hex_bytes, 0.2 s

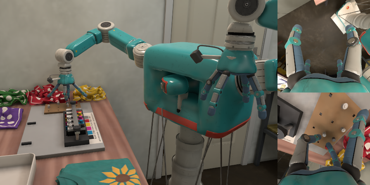R -357 411 1186, 0 100 -1, -7 1 100, 22, tips 0 -18 123, 92 0 112, 0 18 123, -95 0 110. L 216 187 524, 0 100 -1, -64 1 77, 126, tips 0 73 123, 73 0 123, 0 -73 123, -73 0 123. Base. Camera 488, 1 30 95, 100 -3 0

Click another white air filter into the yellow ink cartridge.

80A81B899800800800D47800800800800800800800800800800800800800800800800800800000800800800800800800800800800800800800800800800
